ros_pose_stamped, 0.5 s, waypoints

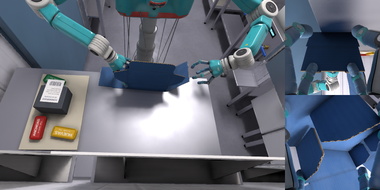R 431 -148 957, 6 57 -82, 13 81 57, 126, tips 0 -74 123, 76 0 122, 0 73 123, -78 0 121. L 464 203 985, -7 -71 -70, 75 43 -50, 73, tips 0 43 123, 43 0 123, 0 -43 123, -43 0 123. Base. Camera 905 -158 1649, -44 10 -89, 6 99 8
right_pose: {position: {x: 0.4307, y: -0.1476, z: 0.9567}, orientation: {x: 0.070, y: 0.951, z: 0.301, w: 0.011}}
right_gripper: {position: 0.1261}
right_thumb: {thumb_x: 0.0000, thumb_y: -0.0741, thumb_z: 0.1227}
right_index: {index_x: 0.0760, index_y: 0.0000, index_z: 0.1215}
right_middle: {middle_x: 0.0000, middle_y: 0.0726, middle_z: 0.1231}
right_ring: {ring_x: -0.0783, ring_y: 0.0000, ring_z: 0.1206}
left_pose: {position: {x: 0.4643, y: 0.2028, z: 0.9848}, orientation: {x: 0.394, y: 0.835, z: -0.363, w: 0.129}}
left_gripper: {position: 0.0725}
left_thumb: {thumb_x: 0.0000, thumb_y: 0.0425, thumb_z: 0.1233}
left_index: {index_x: 0.0431, index_y: 0.0000, index_z: 0.1230}
left_middle: {middle_x: 0.0000, middle_y: -0.0434, middle_z: 0.1232}
left_ring: {ring_x: -0.0432, ring_y: 0.0000, ring_z: 0.1233}
base: {forward: 0.0000, left: 0.0000, turn_left: 0.000}

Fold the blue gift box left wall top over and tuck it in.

right_pose: {position: {x: 0.4295, y: -0.1457, z: 0.9493}, orientation: {x: 0.066, y: 0.946, z: 0.317, w: 0.012}}
right_thumb: {thumb_x: 0.0000, thumb_y: -0.0768, thumb_z: 0.1217}
right_index: {index_x: 0.0727, index_y: 0.0000, index_z: 0.1230}
right_middle: {middle_x: 0.0000, middle_y: 0.0727, middle_z: 0.1230}
right_ring: {ring_x: -0.0743, ring_y: 0.0000, ring_z: 0.1224}
left_pose: {position: {x: 0.4565, y: 0.1258, z: 0.9881}, orientation: {x: 0.393, y: 0.834, z: -0.364, w: 0.129}}
left_gripper: {position: 0.0731}
left_thumb: {thumb_x: 0.0000, thumb_y: 0.0430, thumb_z: 0.1235}
left_index: {index_x: 0.0425, index_y: 0.0000, index_z: 0.1230}
left_middle: {middle_x: 0.0000, middle_y: -0.0439, middle_z: 0.1239}
left_ring: {ring_x: -0.0428, ring_y: 0.0000, ring_z: 0.1225}
base: {forward: 0.0001, left: 0.0000, turn_left: 0.000}
